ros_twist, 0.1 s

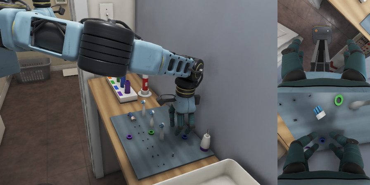R 369 -578 56, -1 0 -100, 72 69 0, 28, tips 19 -22 131, 19 22 131, -19 22 131, -19 -22 131. L 283 -35 278, 0 0 -100, 0 -100 0, 112, tips 19 66 131, 19 -66 131, -19 -66 131, -19 66 131. Base. Camera -175 -763 494, 73 48 -48, 56 -83 2

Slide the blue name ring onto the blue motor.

right_twist: {linear: {x: 0.002, y: -0.001, z: -0.016}, angular: {x: 0.00, y: 0.00, z: 0.00}}
right_gripper: {position: 0.028}
right_thumb: {thumb_x: 0.000, thumb_y: 0.000, thumb_z: 0.000}
right_index: {index_x: 0.000, index_y: 0.000, index_z: 0.000}
right_middle: {middle_x: 0.000, middle_y: 0.000, middle_z: 0.000}
right_ring: {ring_x: 0.000, ring_y: 0.000, ring_z: 0.000}
left_twist: {linear: {x: 0.000, y: 0.000, z: 0.000}, angular: {x: 0.00, y: 0.00, z: 0.00}}
left_gripper: {position: 0.112}
left_thumb: {thumb_x: 0.000, thumb_y: 0.000, thumb_z: 0.000}
left_index: {index_x: 0.000, index_y: 0.000, index_z: 0.000}
left_middle: {middle_x: 0.000, middle_y: 0.000, middle_z: 0.000}
left_ring: {ring_x: 0.000, ring_y: 0.000, ring_z: 0.000}
cmd_vel: {linear: {x: 0.000, y: 0.000}, angular: {z: 0.00}}
